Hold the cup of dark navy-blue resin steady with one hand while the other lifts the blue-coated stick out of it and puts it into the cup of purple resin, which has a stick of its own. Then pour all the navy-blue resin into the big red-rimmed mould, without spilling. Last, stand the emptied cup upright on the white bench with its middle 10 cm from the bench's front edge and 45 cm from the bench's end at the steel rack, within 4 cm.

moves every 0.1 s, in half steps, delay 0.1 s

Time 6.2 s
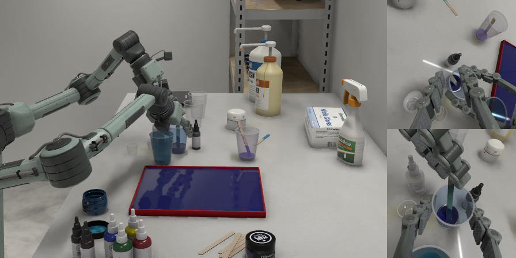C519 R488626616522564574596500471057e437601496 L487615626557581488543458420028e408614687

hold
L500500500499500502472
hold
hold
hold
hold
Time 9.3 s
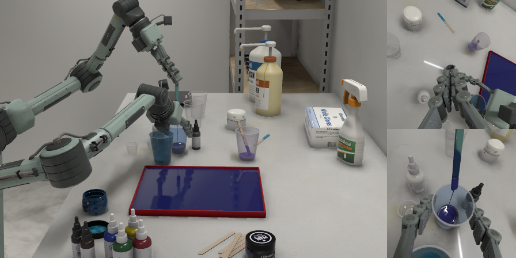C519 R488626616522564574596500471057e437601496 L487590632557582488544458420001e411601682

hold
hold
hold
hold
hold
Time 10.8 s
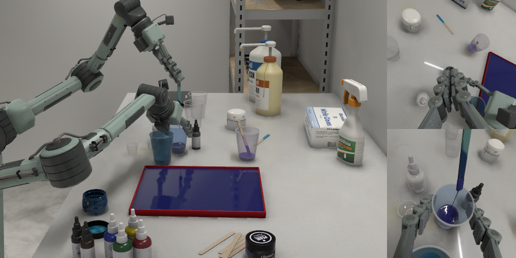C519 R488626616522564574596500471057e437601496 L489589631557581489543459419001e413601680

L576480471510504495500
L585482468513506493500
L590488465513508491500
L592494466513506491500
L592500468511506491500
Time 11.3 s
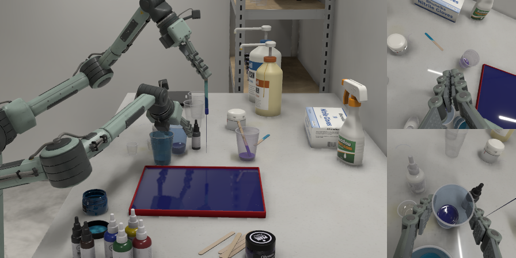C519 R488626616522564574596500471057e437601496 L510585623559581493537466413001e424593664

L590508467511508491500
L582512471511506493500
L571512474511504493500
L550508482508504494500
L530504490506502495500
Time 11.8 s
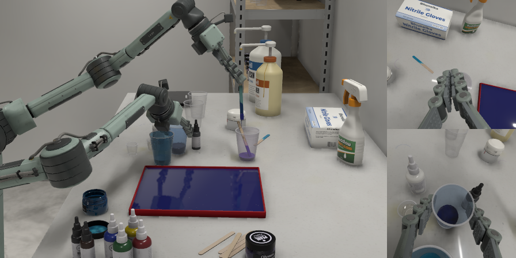C519 R488626616522564574596500471057e437601496 L533587615563578498530474408001e433589645

L514502496
hold
L502500501
L501500503
L500502500
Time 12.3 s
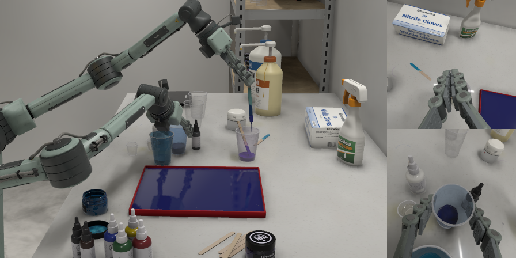C519 R488626616522564574596500471057e437601496 L537587613564577499529475407001e434589641

L498510499
L497520501
L497536501
L496550501
L497556497
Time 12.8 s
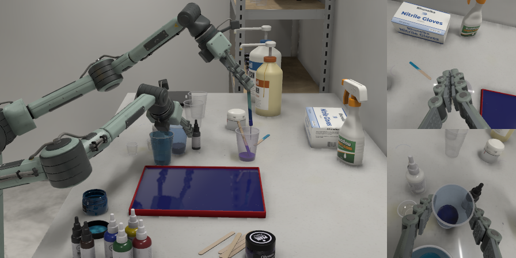C519 R488626616522564574596500471057e437601496 L537592613564577500529475407001e434592645

L500554494
L501552490
L501548490
L503538490
L502530492
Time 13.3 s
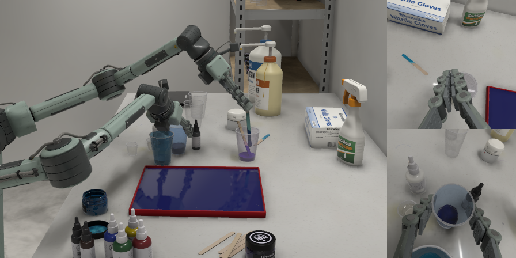C519 R488626616522564574596500471057e437601496 L536607611564577500529475407001e435601651

L502524494
L501518496
L501510498
hold
hold
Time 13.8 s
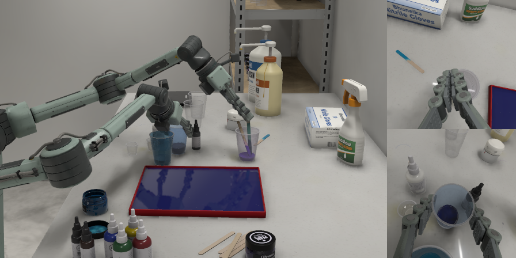C519 R488626616522564574596500471057e437601496 L537612610564577499529475407001e435604653

hold
hold
hold
L500500500500502500516
hold
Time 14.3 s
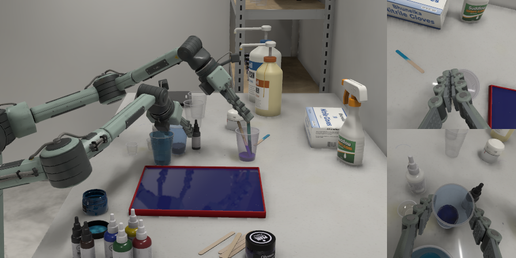C519 R488626616522564574596500471057e437601496 L537612610564577499529475407001e435604653

hold
hold
hold
hold
L498496499
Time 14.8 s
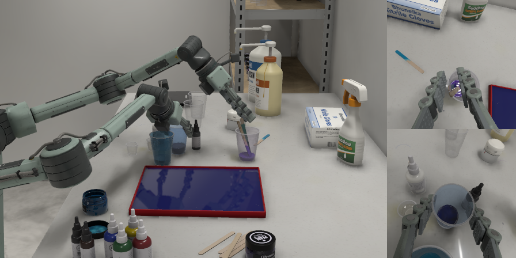C519 R488626616522564574596500471057e437601496 L537612610564577499528475407022e435604653

L496484501
L489468501500500500510
L479446502
R499496502 L470432516500498500516
R499486502 L464440550504494501500
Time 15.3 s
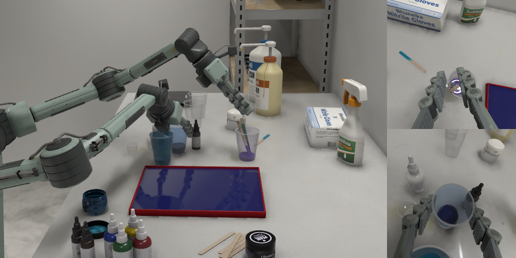C519 R488626616522564574596500471057e437601496 L534605610564577499528475407022e434601652

R499468502 L459458584506492502519
R502444501 L459478607508492502500
R500426500 L460492617510492503522
R500418500 L461496620510490503500
R502420492 L461496620510490503521
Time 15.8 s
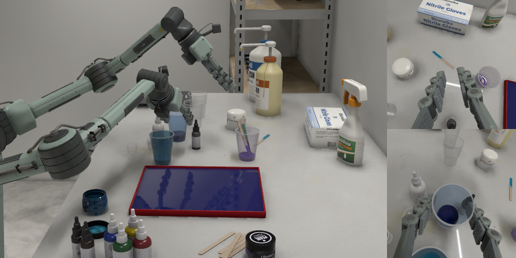C519 R488615616522564573596500471057e436596498 L523595633563577508534481408027e426597665

R513434466497506495500 L463496620510490501500
R523454440496514492500 L461496620510490503500
R532480418497520491500 L461496618510490503503
R535502406497522491500 L461496618510490503506
R536510402497522491500e476490428 L461496618510490503500
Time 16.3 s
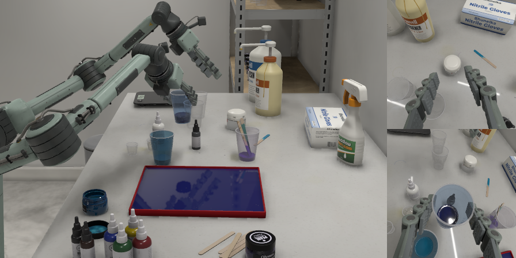C519 R493600604532565569593495463057e432588492 L513594667561577520543490410051e414600679

R536510404495520490500e473490433 L461496620510490501503
R533512408493516487500 L461494620510490501500
R532516409492512485500 L463496614510490501500
R533520412489506482500 L466498603510490503500
R529524419485498481500 L472496585508492502503e472498515
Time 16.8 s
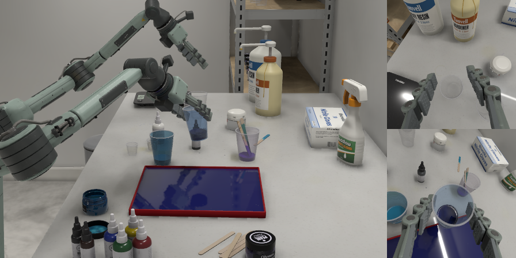C519 R502603577551563559583482448057e425588473 L502593700557575532551498414057e403602688

R526528429484488478500 L480496557506494500500
R523530438484482476500 L488498532
R520532443484480478500 L496500513502498501500
R517528453484482478500
R513520466488486484500
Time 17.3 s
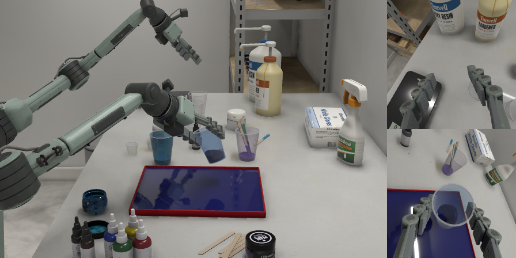C519 R509611558557559556582457462057e421596460 L497592715555574538555502416060e399602691

R509514478493490489500
R504506489
R501502496498500499500
hold
hold
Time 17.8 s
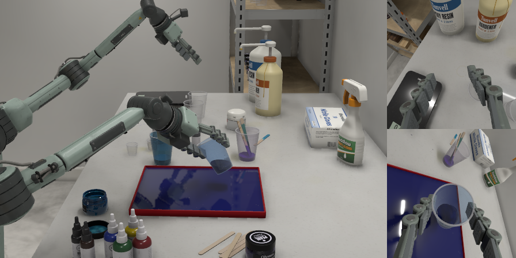C519 R511614552558558557580448471057e419600456 L497592714555574538555503416060e399602691

R499502502497494495500
R499502502491490487500
R501504503487486481500
R501504504484482476500
R501506504485480474500e496506492
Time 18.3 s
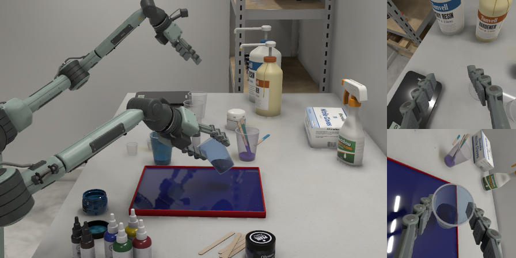C519 R511615553559556558577439480057e419600456 L497592714555574538555503416060e399602691

R499508504485480474500
R499508504484482476500
R498508506484484476500
R497506503486486477500
R497504501489488480500
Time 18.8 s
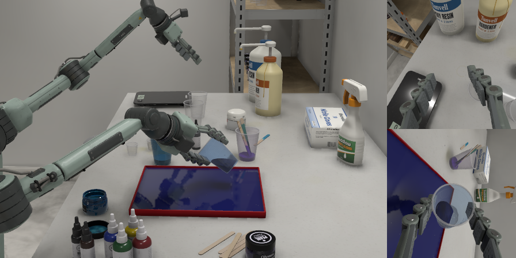C519 R511617554561551560561421504057e419603454 L497592714555574538555503416060e399602691

R497504503488488484500
R499504504488488484500
R497502503489488482500
R497502503491490482500
R497500503491490482500
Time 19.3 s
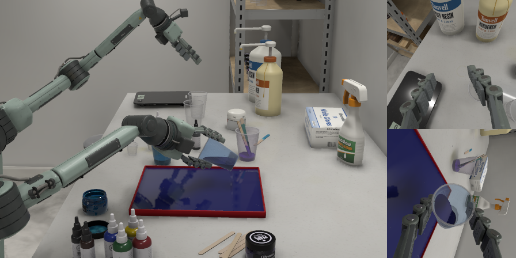C519 R510618555563547562545413520057e418605453 L497592714555574538555503416060e399602691

R497500501489490482500
R496498501489490482500
R495498503489490482500
R495498503489490482500
R495500503489490482500
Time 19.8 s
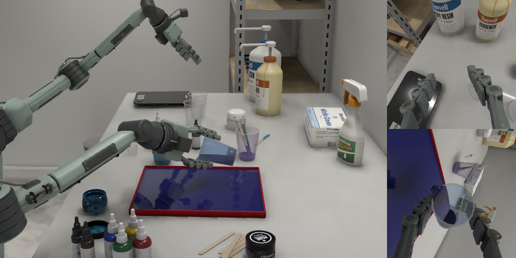C519 R509618555565542564527409533057e417606451 L497592714555574538555503416060e399602691

R495500503489492482500
R495500503489492482500
R496498501489492482500e494496494
R496500501489492482500
R495500503489490482500
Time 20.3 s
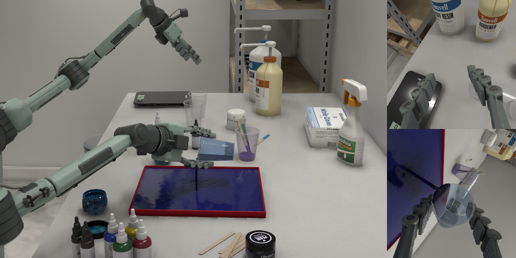C519 R508618556566538565507411544057e416607450 L497592714555574538555503416060e399602691

R495500503489490480500
R494500500486490477500
R491502501485490474500
R491498501484490472500
R492494500484490472500
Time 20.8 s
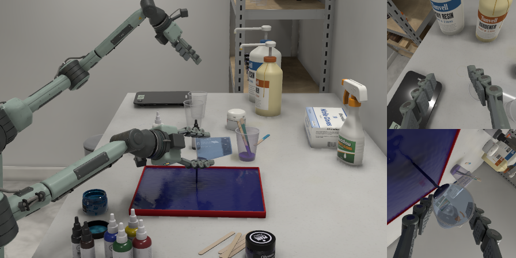C519 R506618557567532567484418555057e414608448 L497592714555574538555503416060e399602691

R492492500487492475500
R494492500491494482500
R497496501494498492500
hold
hold
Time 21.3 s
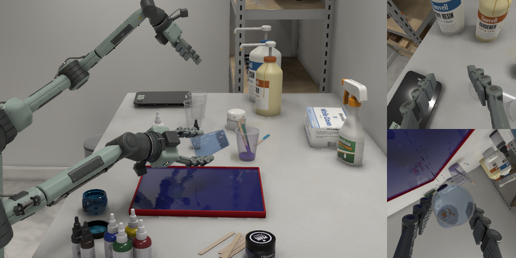C519 R504616556569526568465430562057e413609446 L497592714555574538555503416060e399602691

hold
hold
hold
hold
hold
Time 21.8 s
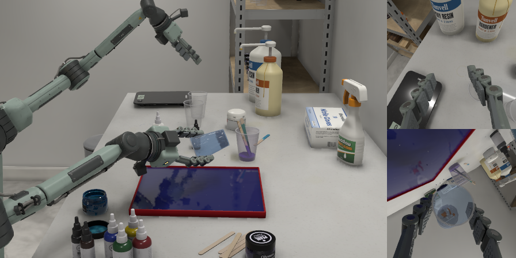C519 R504616557569526568466430562057e413609446 L497592714555574538555503416060e399602691

hold
hold
hold
hold
hold
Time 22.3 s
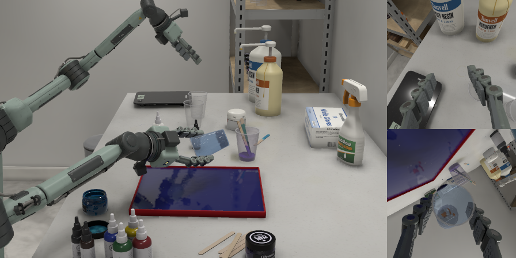C519 R504616557569526568466430562057e413608446 L497592714555574538555503416060e399602691

hold
hold
hold
hold
hold
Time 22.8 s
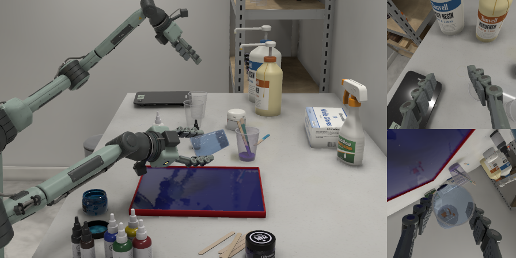C519 R504616557569526568466430562057e413608446 L497592714555574538555503416060e399602691

R503500499505502506500
R504502499510506516500e503492505
R509504499518510531500
R513504498524516543500
R516506496531520549500
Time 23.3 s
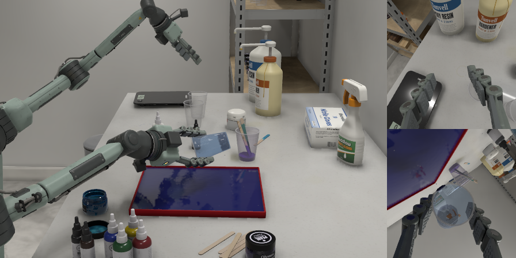C519 R506617556568530567478421558057e414607447 L497592714555574538555503416060e399602691

R516506496533524554500
R514504496533526554500
R512500495532528554500e510484516
R508492496532530554500e509478518
R503480503532530552500e511476520
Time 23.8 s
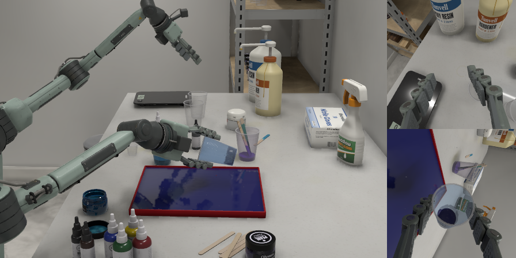C519 R510618555565544563533410528057e417606452 L497592714555574538555503416060e399602691

R496470511533532550500
R489462522532534552500
R478458545530532551500
R465456571529528549500
R456454589527524548500
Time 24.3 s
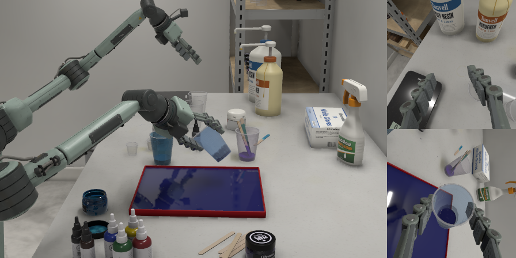C519 R507609561558556559576436486057e421597460 L497592714555574538555503416060e399602691

R451454598527522548500e518448570
R447458603524520543500
R447462605522516538500
R446468607519512533500
R446476607515506528500
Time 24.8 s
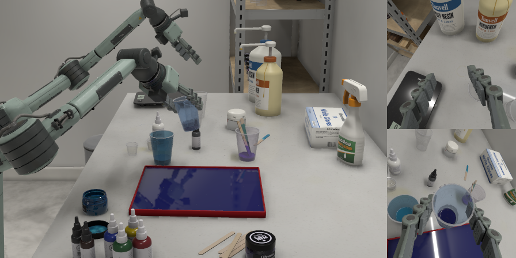C519 R494597588544563563589480458057e426584479 L497592714555574538555503416060e399602691

R445482611511500520500
R445488611507496513500
R444494613505492506500
R442496612504488501500
R442498612503486499500
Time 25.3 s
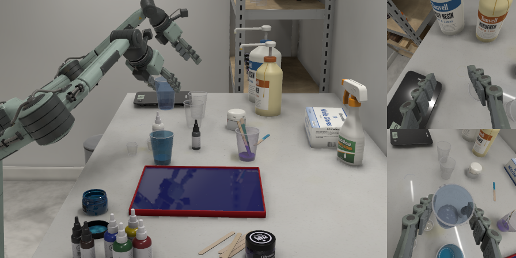C519 R479593619533565569590500457057e429579502 L497592714555574538555503416060e399602691

R444502613501486498500
R445508611501486498500e486496592
R447518605503488499500
R454538595502492501500
R459558584502494501500
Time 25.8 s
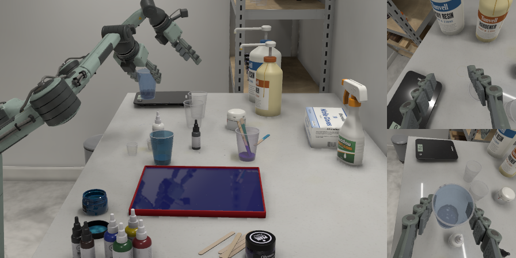C519 R463595650524565573595500469057e427578527 L497592714555574538555503416060e399602691

R468574570
R475582555501498498500
R478582545
R480576538
R489560522
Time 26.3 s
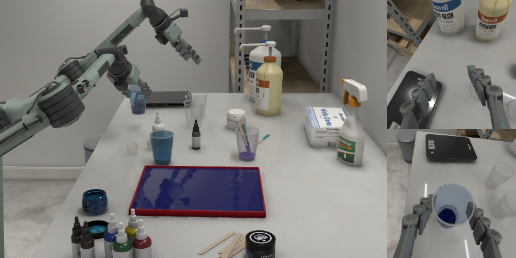C519 R454614669521565573596500473057e426585541 L497592714555574538555503416060e399602691

R495542509
R499528502
R500522500
R500512500
hold
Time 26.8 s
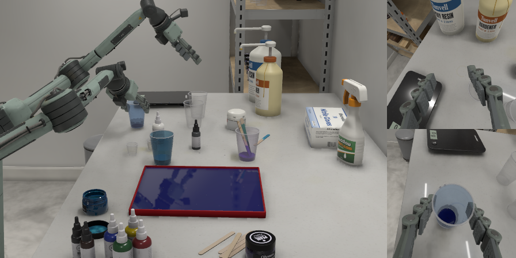C519 R452626673521564574596500473057e427589543 L497592714555574538555503416060e399602691

hold
R500500500500500500527
hold
hold
hold
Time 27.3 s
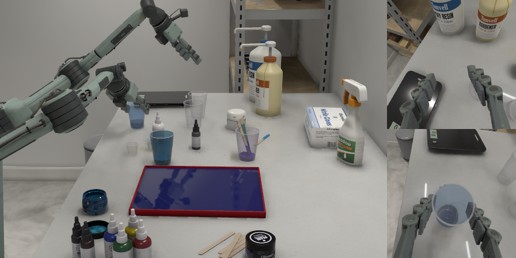C519 R452626673521564574596500473057e427589543 L497592714555574538555503416060e399602691

hold
hold
hold
hold
R499496496
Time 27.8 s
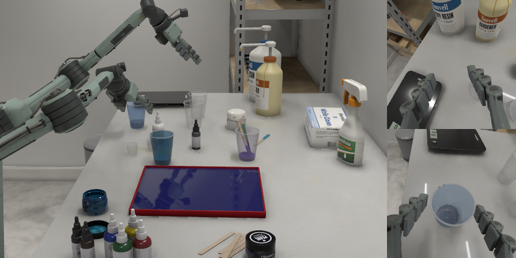C519 R452626673521564574596500472084e427589543 L497592714555574538555503416060e399602691

R497486489
R493470475500500500508
R490452464
R487440454499500502513
R485432447
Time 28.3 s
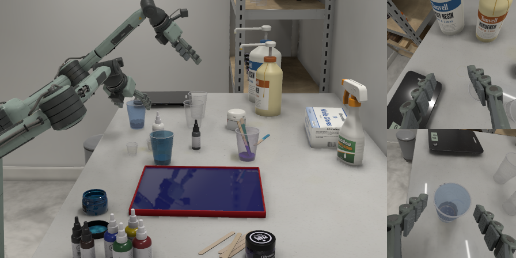C519 R451620667521564574596500472084e427585538 L497592714555574538555503416060e399602691

R484430445500500500512
R485432447
R488442459
R492462472
R496480484
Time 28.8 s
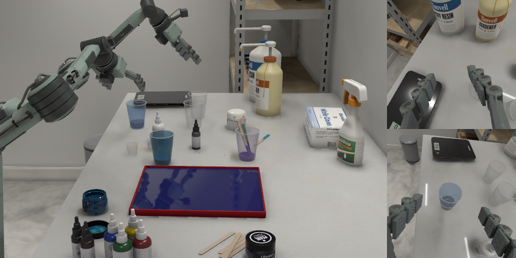C519 R447602653522564574596500472099e425575525 L497592714555574538555503416060e399602691

hold
hold
hold
hold
hold
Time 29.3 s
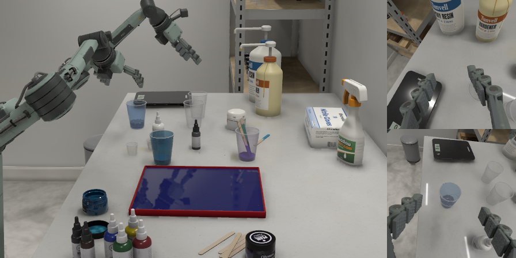C519 R446599651521564574596500472099e425575523 L497592714555574538555503416060e399602691

hold
hold
hold
hold
hold
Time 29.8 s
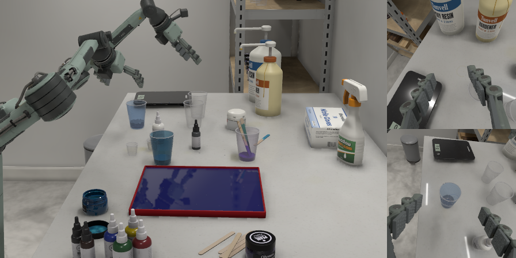C519 R446599651521564574596500472099e425575523 L497592714555574538555503416060e399602691

hold
hold
hold
hold
hold
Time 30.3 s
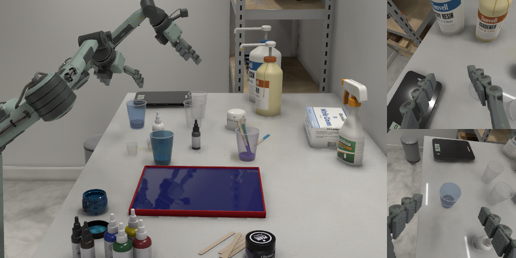C519 R446599651521564574596500472099e425575523 L497592714555574538555503416060e399602691

hold
hold
hold
hold
hold
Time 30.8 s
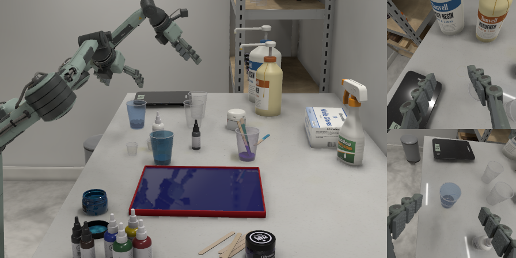C519 R446599651521564574596500472099e425575523 L497592714555574538555503416060e399602691

done
